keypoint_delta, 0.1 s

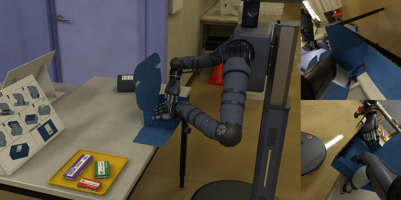R 140 777 1775, 2 100 9, -24 9 -97, 94, tips 15 -8 124, 21 99 126, 4 102 125, -13 102 122, -28 101 104. L 30 756 1577, -86 41 29, -38 -15 -91, 28, tips 15 -25 124, 21 -69 125, 4 -68 125, -12 -68 121, -28 -71 110. Base. Camera 1572, 0 39 92, 100 -1 0

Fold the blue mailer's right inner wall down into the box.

R492505495504493510501503512t500500500i500502499m500500500r500500500l500501500 L501493499502502504499501496t500500500i500500500m500501500r500500500l500500500 B500500500
